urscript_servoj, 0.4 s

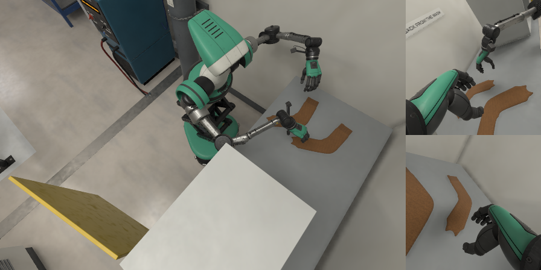R joints 80 15 -63 87 41 -74 38, 615 62 925, 10 4 -99, 91 41 11, 60, tips 15 9 124, 21 84 125, 4 84 125, -13 85 122, -28 87 109. L joints 50 78 -13 112 108 -69 -19, 489 273 1064, 17 -19 -97, -65 72 -26, 57, tips 15 -11 124, 21 -82 125, 4 -83 125, -13 -84 122, -28 -85 110. Torso joints 190. Base. Camera 539 -602 1993, -30 28 -91, 76 65 -5
servoj([1.3997, 0.2609, -1.0987, 1.5131, 0.7118, -1.2979, 0.6653]) # right
rq_move(95) # right
set_thumb([0.015, 0.009, 0.124]) # right
set_index([0.021, 0.084, 0.125]) # right
set_middle([0.004, 0.084, 0.125]) # right
set_ring([-0.013, 0.085, 0.122]) # right
set_little([-0.028, 0.087, 0.109]) # right
servoj([0.8763, 1.3569, -0.2215, 1.9582, 1.8846, -1.2061, -0.3272]) # left
rq_move(105) # left
set_thumb([0.015, -0.011, 0.124]) # left
set_index([0.021, -0.082, 0.125]) # left
set_middle([0.004, -0.083, 0.125]) # left
set_ring([-0.013, -0.084, 0.122]) # left
set_little([-0.028, -0.085, 0.110]) # left
set_torso([0.190])
set_base([0.000, 0.000, 0.0000])

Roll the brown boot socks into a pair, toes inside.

servoj([1.4084, 0.0467, -1.1349, 1.1102, 0.7346, -1.1692, 0.5336]) # right
set_ring([-0.013, 0.084, 0.122]) # right
servoj([0.8768, 1.3564, -0.2215, 1.9593, 1.8845, -1.2059, -0.3259]) # left
rq_move(104) # left
set_middle([0.004, -0.082, 0.125]) # left
set_ring([-0.013, -0.083, 0.122]) # left
